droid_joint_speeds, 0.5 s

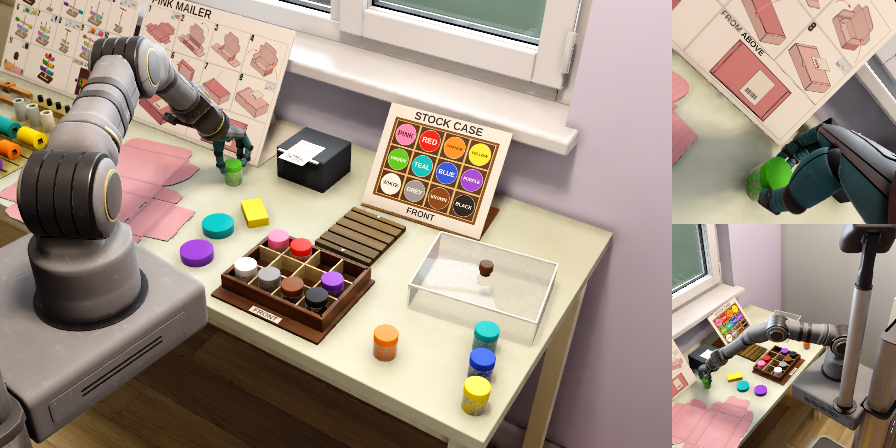R joints -36 72 -6 60 138 -23 -108, 598 291 44, 0 0 -100, 100 0 0, 35, tips 13 15 105, 18 63 106, 3 62 106. Torso joints 582. Base. Camera -359 -742 894, 64 50 -58, 63 -78 2

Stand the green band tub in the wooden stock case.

[-0.07, -0.56, -0.10, 0.63, -0.06, -0.02, 0.22, 0.78, 0.002, 0.015, -0.006, 0.000, -0.009, -0.003, 0.000, 0.003, -0.003, 0.000, 0.000, 0.000, 0.000]
